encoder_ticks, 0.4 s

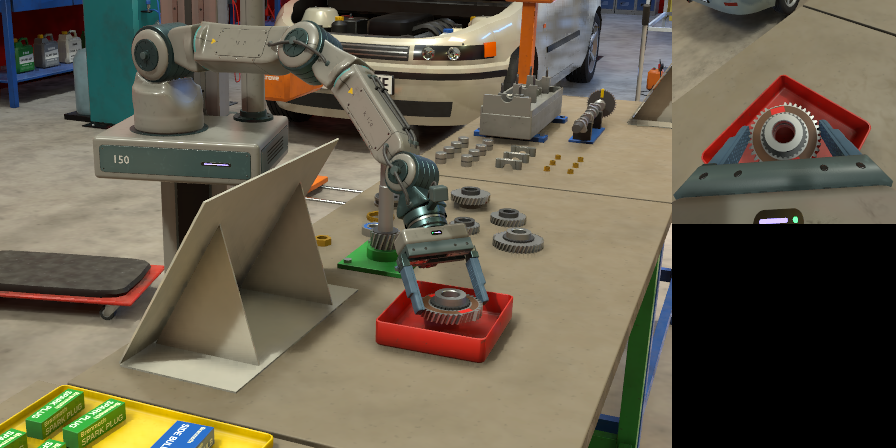R joints -65 80 -30 49 10 15 32, 605 624 854, 61 34 -71, 48 -88 -1, 98. Torso joints 592. Base. Camera 2010 658 1420, -94 -14 -30, -15 99 1
1310,2959,1710,2609,2160,2218,2413,98,592,0,0,2048

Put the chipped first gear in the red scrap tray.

1313,2999,1705,2586,2160,2196,2421,85,593,0,0,2048
